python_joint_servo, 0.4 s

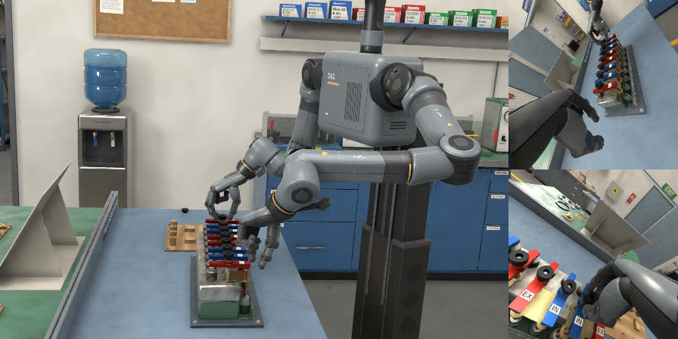R joints -4 21 -46 118 -24 -90 73, 432 -124 180, 1 -1 -100, 89 -45 1, 25, tips 17 26 123, 25 67 125, 6 67 124, -13 42 59. L joints 15 64 -24 103 90 -58 -60, 538 299 217, 17 4 -98, -25 97 0, 13, tips 16 -26 123, 25 -67 125, 6 -43 74, -13 -40 67. Torso joints 891. Base. Camera 1129 1417 719, -44 -87 -23, -89 45 5
right.servo_j([-0.064, 0.369, -0.800, 2.063, -0.421, -1.572, 1.272])
right.gripper.move(0.025)
right.move_thumb(0.017, 0.026, 0.123)
right.move_index(0.025, 0.067, 0.125)
right.move_middle(0.006, 0.067, 0.124)
right.move_ring(-0.013, 0.042, 0.059)
left.servo_j([0.265, 1.125, -0.425, 1.798, 1.571, -1.010, -1.050])
left.gripper.move(0.013)
left.move_thumb(0.016, -0.026, 0.123)
left.move_index(0.025, -0.067, 0.125)
left.move_middle(0.006, -0.043, 0.074)
left.move_ring(-0.013, -0.040, 0.067)
torso.move(0.891)
base.move(0.000, 0.000, 0.000)

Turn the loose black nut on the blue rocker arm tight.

right.servo_j([-0.036, 0.769, -0.751, 2.235, 0.120, -1.092, 0.666])
right.move_ring(-0.013, 0.041, 0.065)
left.servo_j([0.265, 1.125, -0.426, 1.800, 1.569, -1.009, -1.048])
left.move_ring(-0.013, -0.040, 0.066)
